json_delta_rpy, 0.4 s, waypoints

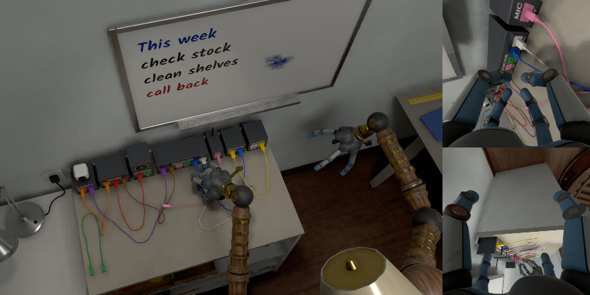R 744 -405 94, 9 49 -86, -59 73 36, 195, tips 0 -110 179, 109 0 179, 0 109 179, -109 0 179. L 781 156 108, 68 36 -64, -6 -84 -54, 35, tips 0 27 179, 27 0 179, 0 -27 179, -27 0 179. Base. Camera 67 357 1755, 44 -17 -88, -29 -96 4

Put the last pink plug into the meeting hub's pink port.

{"right": {"rotation": {"roll": -0.1, "pitch": 0.0, "yaw": 0.0}, "thumb": {"thumb_x": 0.0, "thumb_y": 0.1, "thumb_z": 0.0}, "middle": {"middle_x": 0.0, "middle_y": -0.1, "middle_z": 0.0}, "ring": {"ring_x": 0.1, "ring_y": 0.0, "ring_z": 0.0}}, "left": {"position": {"x": -63.3, "y": 131.7, "z": -38.9}, "rotation": {"roll": 1.0, "pitch": -1.1, "yaw": 28.3}, "thumb": {"thumb_x": 0.0, "thumb_y": -0.5, "thumb_z": 0.1}, "index": {"index_x": 0.4, "index_y": 0.0, "index_z": 0.1}, "middle": {"middle_x": 0.1, "middle_y": -0.1, "middle_z": 0.1}, "ring": {"ring_x": 0.0, "ring_y": -0.1, "ring_z": 0.0}}}
